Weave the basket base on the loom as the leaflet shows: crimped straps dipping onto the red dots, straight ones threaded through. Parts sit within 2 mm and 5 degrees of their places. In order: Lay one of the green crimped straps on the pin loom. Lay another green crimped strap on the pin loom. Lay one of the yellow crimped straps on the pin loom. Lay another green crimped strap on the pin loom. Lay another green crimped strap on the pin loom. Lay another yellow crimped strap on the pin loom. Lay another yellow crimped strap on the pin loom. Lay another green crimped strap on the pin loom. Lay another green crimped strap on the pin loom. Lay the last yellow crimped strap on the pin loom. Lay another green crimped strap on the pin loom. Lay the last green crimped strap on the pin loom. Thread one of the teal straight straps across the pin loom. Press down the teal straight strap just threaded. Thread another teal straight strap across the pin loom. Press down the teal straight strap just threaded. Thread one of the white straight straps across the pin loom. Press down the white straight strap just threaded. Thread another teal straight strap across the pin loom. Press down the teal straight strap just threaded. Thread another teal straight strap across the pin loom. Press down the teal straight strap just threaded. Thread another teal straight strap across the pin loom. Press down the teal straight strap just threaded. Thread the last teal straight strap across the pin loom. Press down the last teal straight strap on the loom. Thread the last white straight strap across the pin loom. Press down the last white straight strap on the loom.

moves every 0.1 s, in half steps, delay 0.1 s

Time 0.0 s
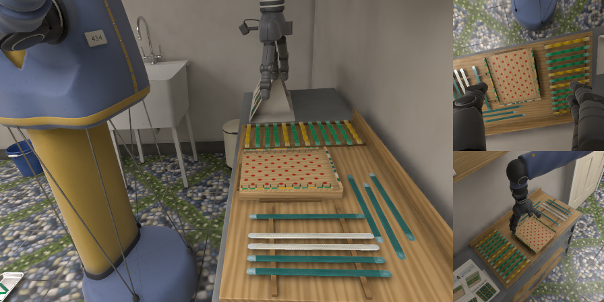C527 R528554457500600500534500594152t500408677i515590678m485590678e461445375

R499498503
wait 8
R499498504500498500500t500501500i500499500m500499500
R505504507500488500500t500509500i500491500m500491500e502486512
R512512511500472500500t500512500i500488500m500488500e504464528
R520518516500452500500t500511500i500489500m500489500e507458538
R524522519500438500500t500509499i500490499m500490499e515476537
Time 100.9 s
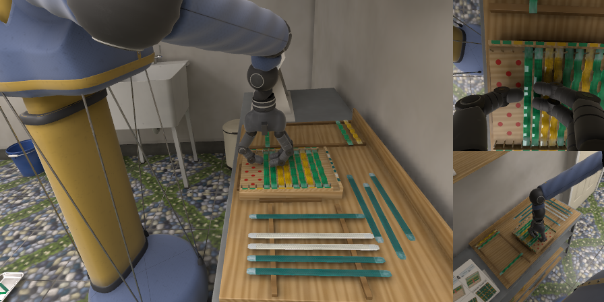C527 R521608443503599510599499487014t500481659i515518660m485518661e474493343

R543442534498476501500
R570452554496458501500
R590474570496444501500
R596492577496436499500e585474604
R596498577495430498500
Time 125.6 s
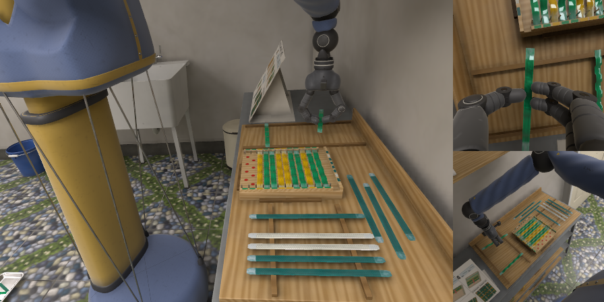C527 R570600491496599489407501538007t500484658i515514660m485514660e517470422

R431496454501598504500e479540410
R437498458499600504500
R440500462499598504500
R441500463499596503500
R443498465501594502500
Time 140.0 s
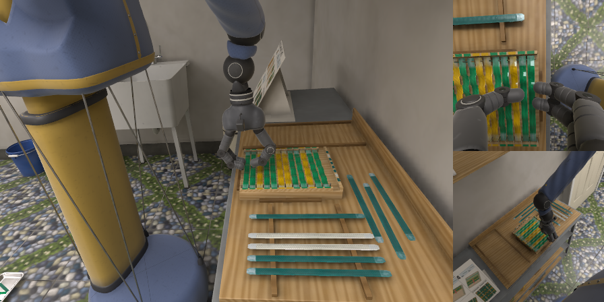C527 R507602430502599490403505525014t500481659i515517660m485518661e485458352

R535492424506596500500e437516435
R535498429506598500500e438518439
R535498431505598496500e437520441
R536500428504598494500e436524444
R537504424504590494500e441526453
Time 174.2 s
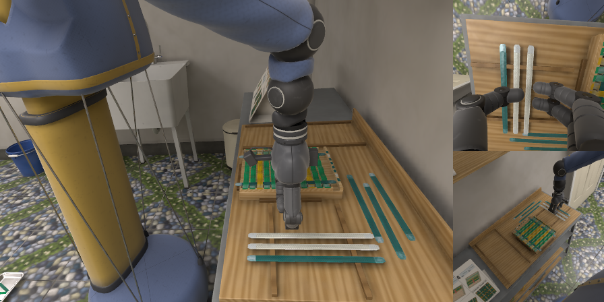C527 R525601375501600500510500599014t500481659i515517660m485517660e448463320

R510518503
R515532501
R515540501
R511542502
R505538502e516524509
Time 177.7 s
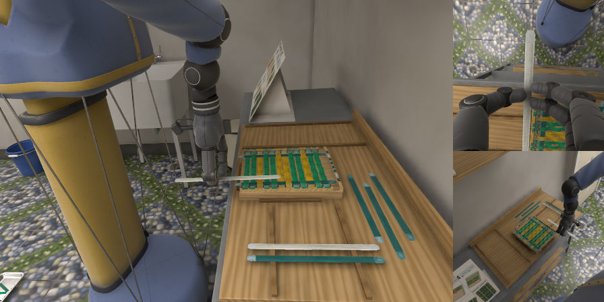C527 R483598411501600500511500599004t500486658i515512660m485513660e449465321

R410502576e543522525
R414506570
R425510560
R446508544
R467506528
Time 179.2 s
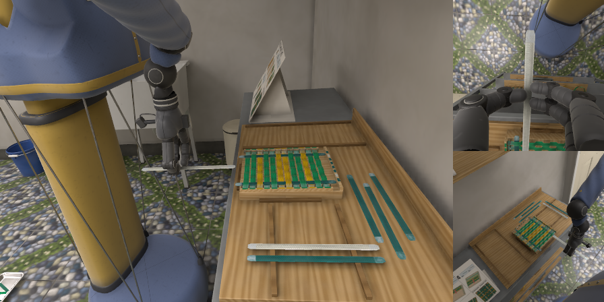C527 R459601431501600500510500599004t500486658i515512660m485513660e465475332

R508526504
R508528504499502503500
R507522502501502502500
R509516501
R513512502500500500500
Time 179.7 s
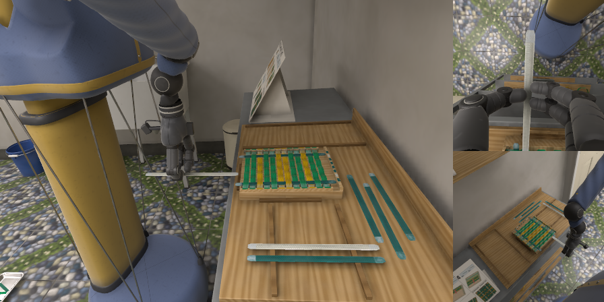C527 R461606431498600500512500599004t500486658i515512660m485513660e465480333

R515510501
R513508502
R513506502
R513506502
R517504500
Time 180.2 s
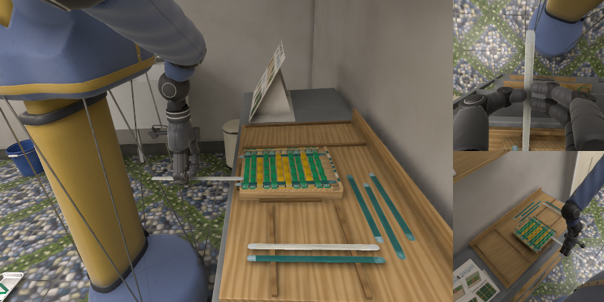C527 R464610430498600500512500599004t500486658i515512660m485513660e465481333

R523500500
R534498499e500486500
R544498499
R549496500
R550496497
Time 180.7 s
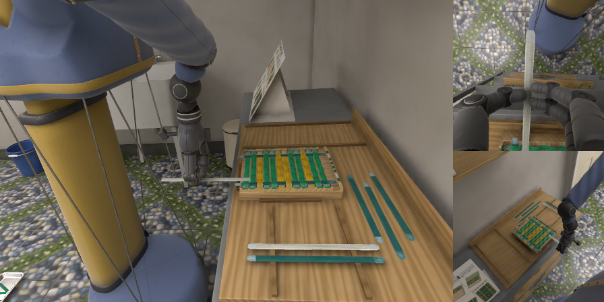C527 R472610430498600500512500599004t500486658i515512660m485513660e467480333

R548496498
R546498499
R546498499
R546498499
R540498499e503494501
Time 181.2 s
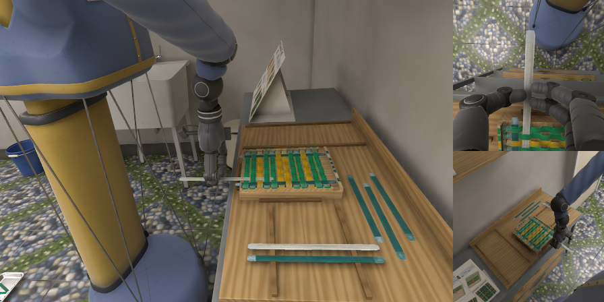C527 R485610429498600500512500599004t500486658i515512660m485513660e468478335

R532498500e503494503
R523498500e502492499
R513498500e497500499
Re494502494
hold
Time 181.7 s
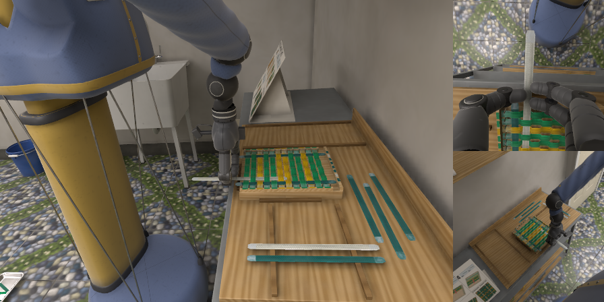C527 R493610428498600500512500599004t500486658i515512660m485513660e470476336

hold
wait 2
Rt500501499i500499500m500499500
Rt500501500i500499500m500499500
Rt500498500i500502500m500502500
Rt500497500i500503500m500503500
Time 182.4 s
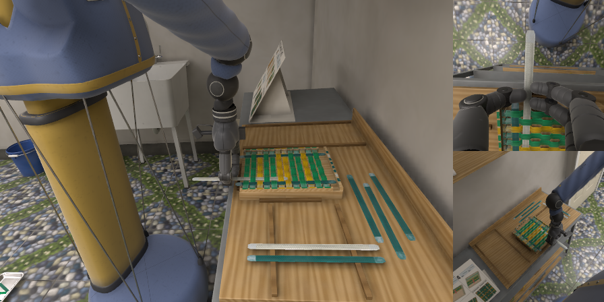C527 R493610428498600500512500599004t500486658i515512660m485513660e470476336

Rt500495500i500505500m500505500
Rt500493500i500507500m500506500
Rt500493500i500506500m500505500
Rt500494500
Rt500498500
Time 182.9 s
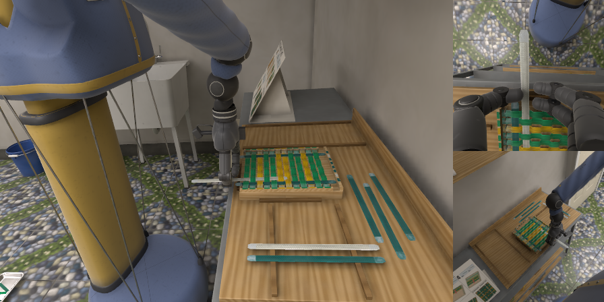C527 R493610428498600500512500599018t500478658i515519660m485519660e470476336

Rt500501500
R491496503
R475496507
R452498508
R429498508
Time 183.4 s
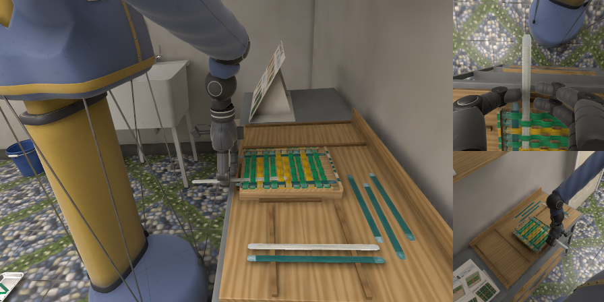C527 R491610428498600500512500599020t500477658i515520660m485520660e469477335

R412496509e480510484
R405496512e483510487
R407496511e483514489
R413496511e483518489
R427498509
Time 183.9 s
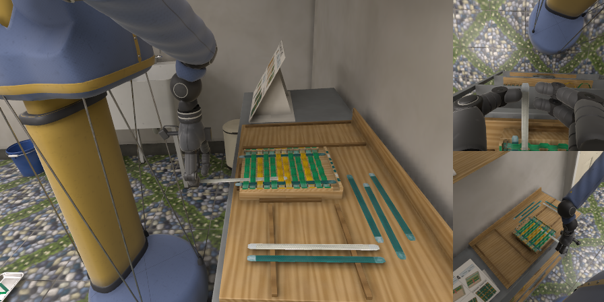C527 R469610430499600500512500599020t500478658i515520660m485520660e466480333

R448498508
R472502497
R492508482
R499512473
R500510475
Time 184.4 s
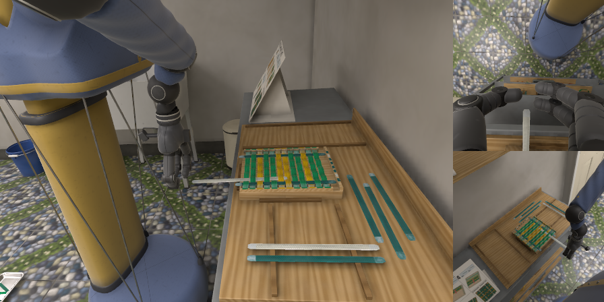C527 R458611429498600500512500599020t500478658i515520660m485520660e462483331

R500506483
R500502494
hold
hold
R501498497
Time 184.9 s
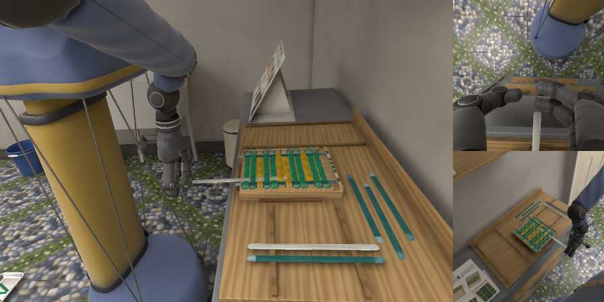C527 R458613425498600500512500599020t500478658i515520660m485520660e457484327

R503498490
R506498492
R510498499
R516496503
R520496502
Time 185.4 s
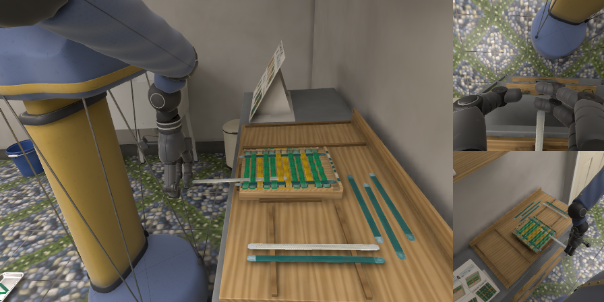C527 R459613423498600500512500599020t500478658i515520660m485520660e455483326

R526494502e501484497
R532494501
R543496502
R551498501
R555498500
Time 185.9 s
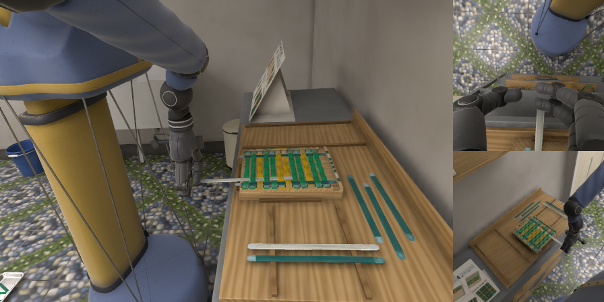C527 R467612423498600500512500599020t500478658i515520660m485520660e458481327

R555498500
R555496500
R556496502e510490505
R555498500e513486508
R553498501
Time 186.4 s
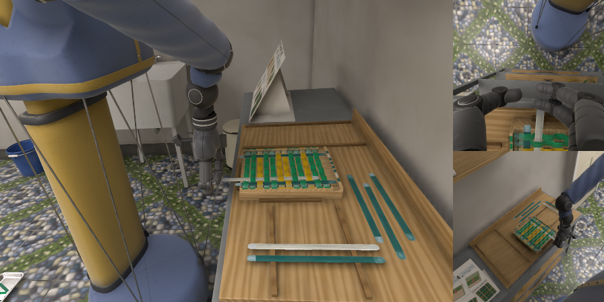C527 R482612422498600500512500599020t500478658i515520660m485520660e462479330

R539498501
R524498502
R511498502
R503498503
hold
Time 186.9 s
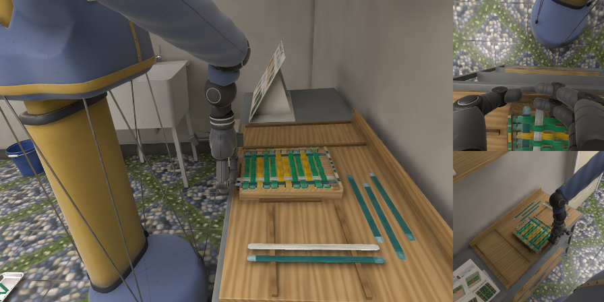C527 R491612422498600500512500599020t500478658i515520660m485520660e465477332

Rm500501501
hold
hold
R494482502t500501500i500499500m500499500
R491464499t500503499i500498499m500498499
R504442480t500505498i500496498m500496498
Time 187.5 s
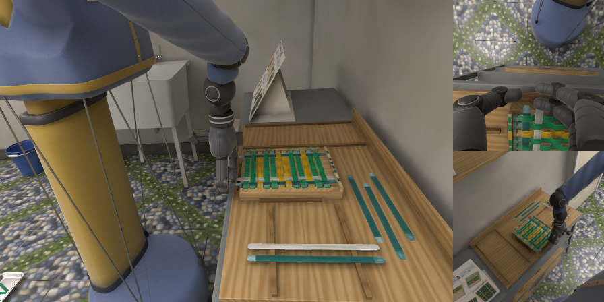C527 R491610422498600500512500599019t500478658i515520660m485520660e465477332

R521434457t500505498i500496498
R538450427500500500500t500501501i500499501m500499501e444454460
R550476406t500499501i500500501m500501501e437470458
R555492396499498498500t500497501i500502501e435482459
R555498396t500499501i500500501m500500501e444492467
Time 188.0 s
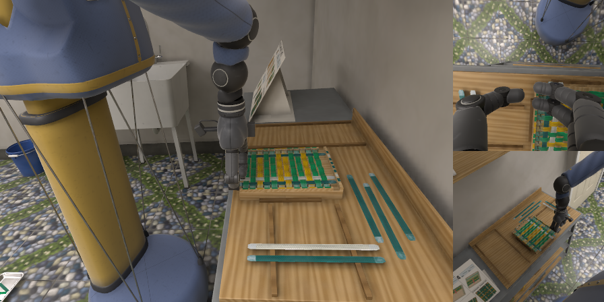C527 R499600405498600500512500599014t500481658i515517660m485518660e454466324

R557492396t500500501e450490471
R555500396499500498500i500499500e455494475
R553500397499500496500e461496480
R555498396e475496488
R551502404e485502493
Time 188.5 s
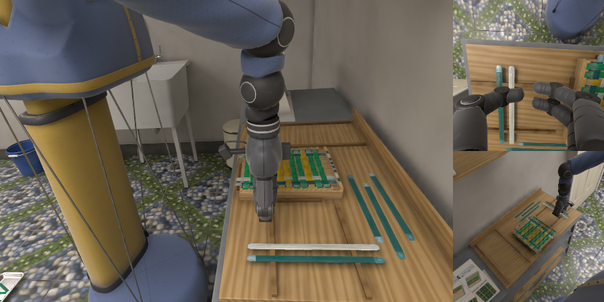C527 R514600376500600501511499599014t500481659i515517660m485518660e441463317

R545504417499498496500e487502494
R530504441e490504495
R518502466497500499500
R508500487
R504496499
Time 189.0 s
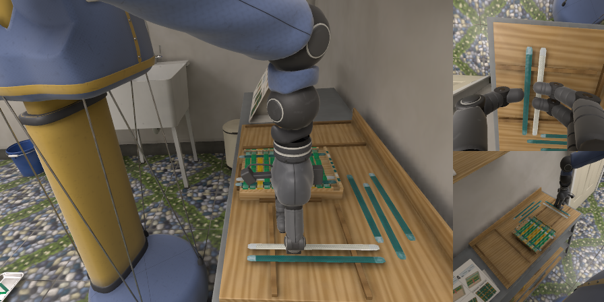C527 R523601359500600500510500599014t500481659i515517660m485517660e439463315

hold
hold
R498498501
hold
R499498503
hold
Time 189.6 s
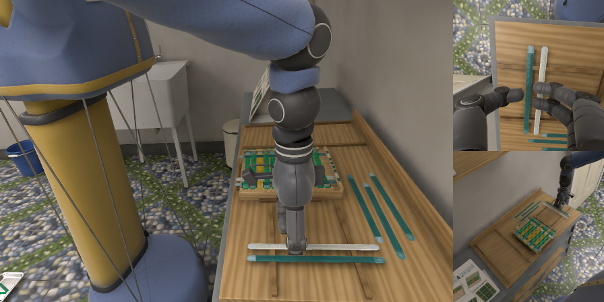C527 R523601359501600500510500599014t500481659i515517660m485517660e439463316

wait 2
R503506503
R510516503
R516530503
R516540503
R511544502
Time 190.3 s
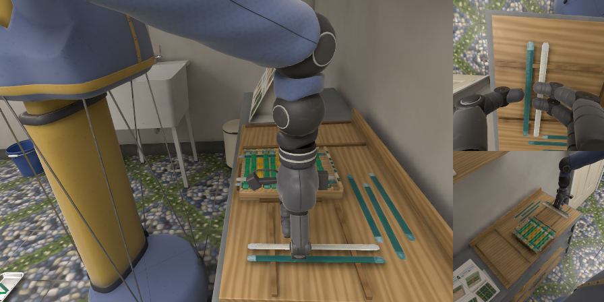C527 R526605359501600500510500599014t500481659i515517660m485517660e441466317

R505540502
R501528502
R499516503
R497506503
hold
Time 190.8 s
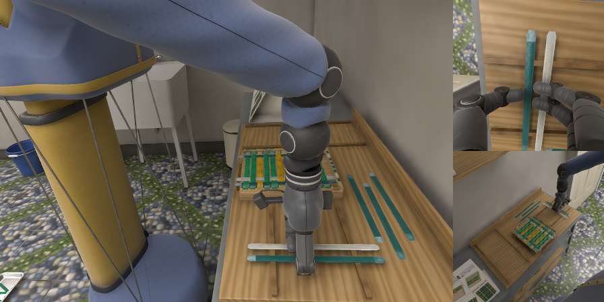C527 R527615359500600500510500599014t500481659i515517660m485517660e445472318

hold
hold
Rt500505500i500495500m500495500
hold
Rt500505500i500495500m500494500
Rt500501500i500499500m500494500
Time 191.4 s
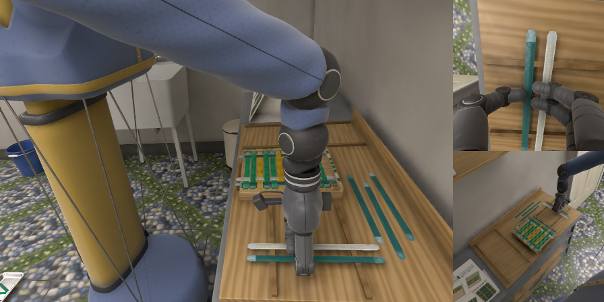C527 R527615359501600500510500599008t500484659i515514660m485514661e445472318

Rt500501498i500498499m500498498
Rt500503498i500498499m500498498
R499488503t500503498e503492501
R499470503i500497499m500498499
R494444508
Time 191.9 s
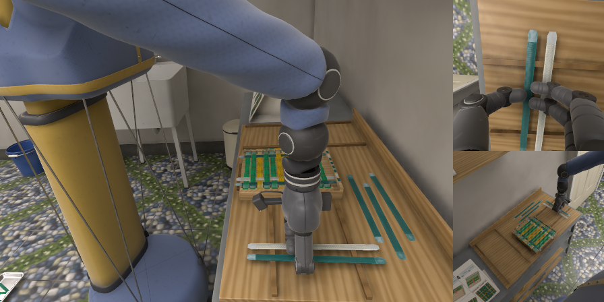C527 R527615359501600500510500599004t500485659i515513660m485512660e445471318

R487418517
R468420536
R445444561e477474489
R429470582e485490493
R423488590e492502496
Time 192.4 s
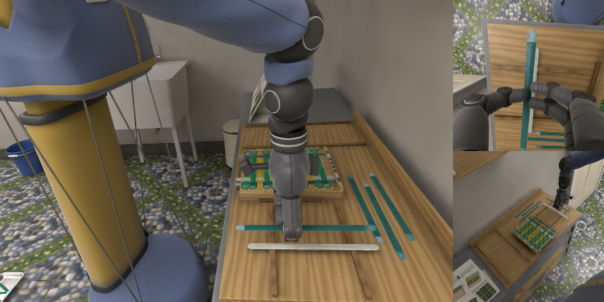C527 R521599366502600500510500599004t500485659i515512660m485512660e439463316

R422498593e497506497
R420498593e505508502
R422498593e507508502
R420500591e515514507
R421496589e520512510
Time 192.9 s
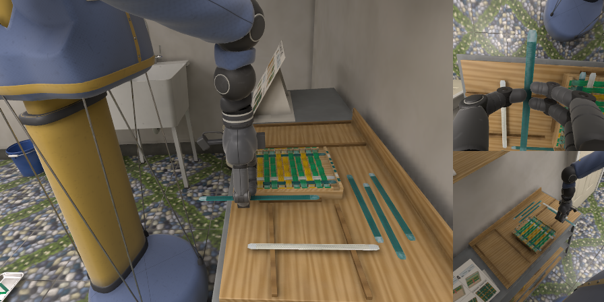C527 R501597390502600499510501599004t500485659i515512660m485512660e439463316

R420498591e525518512
R420498593e536516519
R420500591e546520524
R421498591e555520530
R421502591e562526538
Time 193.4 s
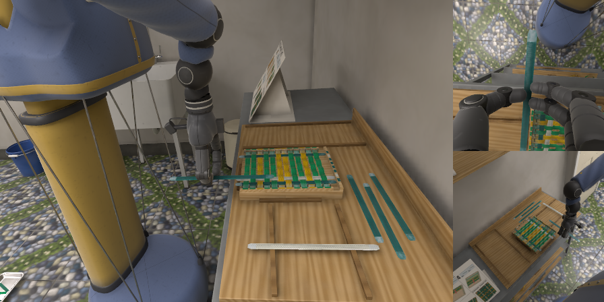C527 R480597413502600499510500599004t500485659i515512660m485512660e450467321

R423506588i500497498m500498500e568532548
R430508579e566534551
R447510561e552530539
R465508540
R478504522
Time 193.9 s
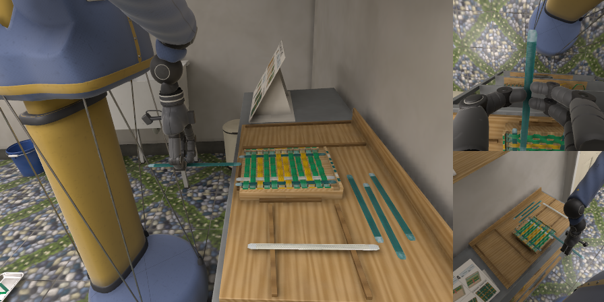C527 R462599434502600500510500599004t500485659i515512660m485511660e469474335

R489500512
hold
hold
hold
hold
hold
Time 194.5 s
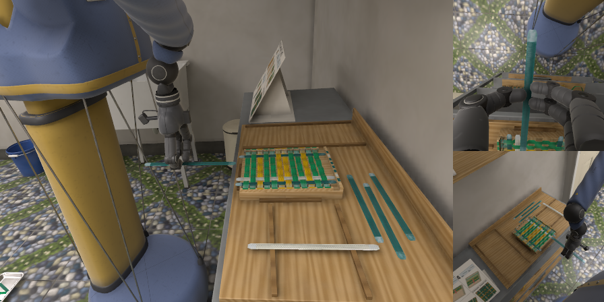C527 R459600436501600500510500599004t500485659i515512660m485511660e472476338

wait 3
R499512503499500498500
R499524503499500496500
R499536503498498494500
R499540503499498492500
R499532503500498494500
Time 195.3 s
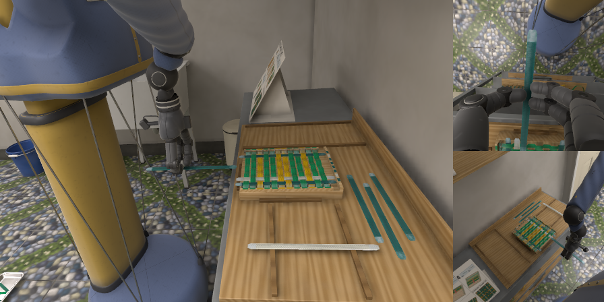C527 R460605436503600499510500600004t500485659i515512660m485511660e472481338

R499522503
R505516502499500496500
R510514503499500496500
R511510502
R511508502
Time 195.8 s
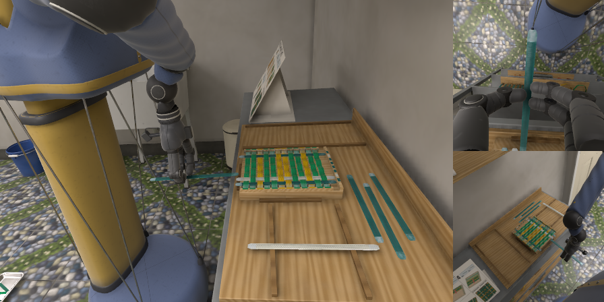C527 R461612436507600499509500600004t500485659i515512660m485511660e471488338

R511506500501500497500
R509502501
R511500500e492490494
R514498504e497488499
R516496503e492494494
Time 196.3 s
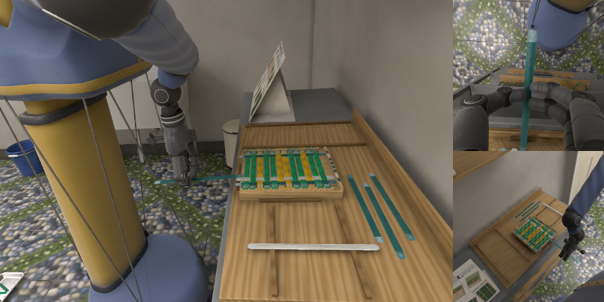C527 R464614436508600500509500600004t500485659i515512660m485511660e470488337

R515496501
R516496499
R517496500
R518494502499500503500
R518490502500500506500
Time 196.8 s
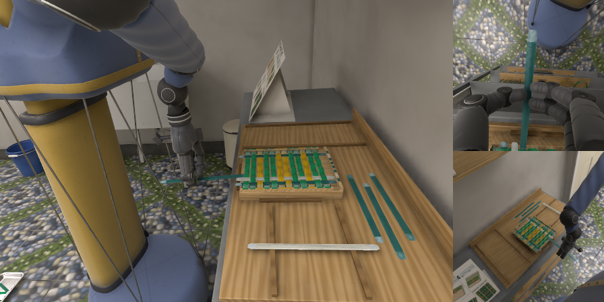C527 R469613435508600500509500600004t500485659i515512660m485511660e470487337

R520488502501500508500
R521490499500500506500
R525490500500500506500
R528490501500500506500
R534492499
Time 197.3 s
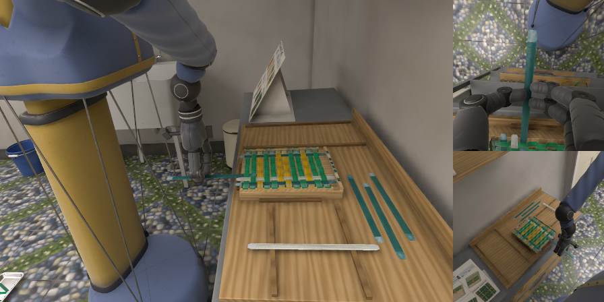C527 R474611435503600500509500600004t500485659i515512660m485511660e471483337

R538494500501500504500
R544496498e497486497
R546496499
R548498498
R548498498
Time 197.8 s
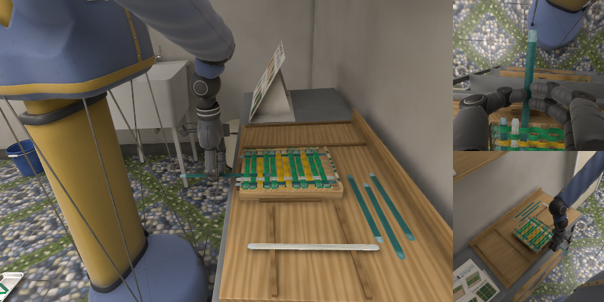C527 R485610434500600500509500600004t500485659i515512660m485511660e472479338

R542498498
R534498499
R522498501
R511496502
R505496502
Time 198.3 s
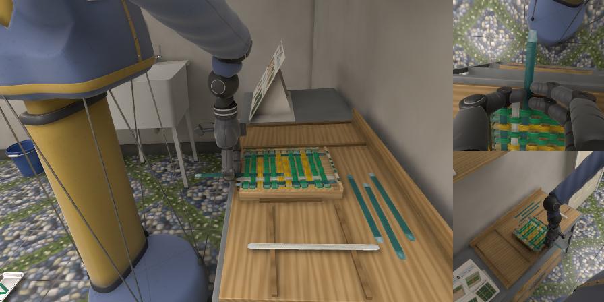C527 R495610433500600500509500600004t500485659i515512660m485511660e473479339

R501498502
hold
hold
Rt500502499m500499500
Rt500501500i500499499m500499500
Rt500499500i500501500m500501500
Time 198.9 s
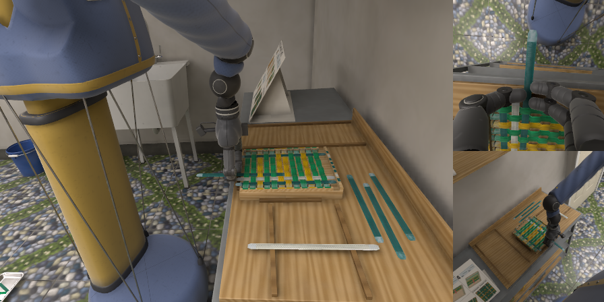C527 R496610433500600500509500600004t500485659i515512660m485511660e473479339

Rt500498500i500503500m500502500
Rt500496500i500504500m500504500
Rt500495500i500505500m500505500
Rt500494500i500506500m500508500
Rt500496500m500506500
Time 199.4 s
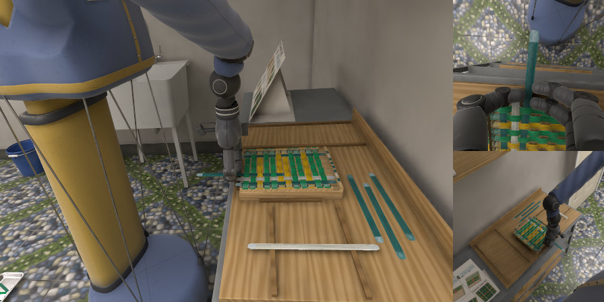C527 R496610433500600500509500600011t500482659i515516660m485515660e473479339

hold
hold
R497498503i500501500
R482498504e496494495
R464496506e494496496
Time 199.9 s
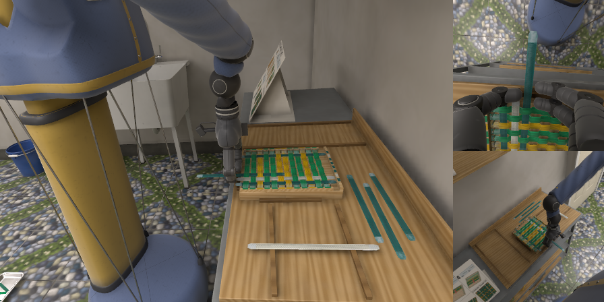C527 R495611433500600500509500600020t500478659i515520660m485520660e473479339

R441496508e486510490
R419498509e482514485
R406498509
R406494509
R408496511
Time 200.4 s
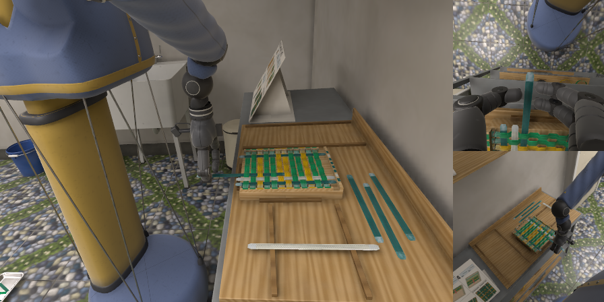C527 R477610435500600501509499600020t500478659i515521660m485520660e471480337

R417498510
R439498508
R461498505e496504499
R482504491
R496512476
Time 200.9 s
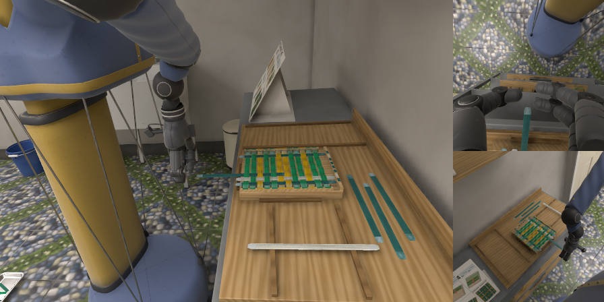C527 R461610436501600501509499600020t500478659i515521660m485520660e470485337

R500512470
R498510475
R498504488
R501502497
hold
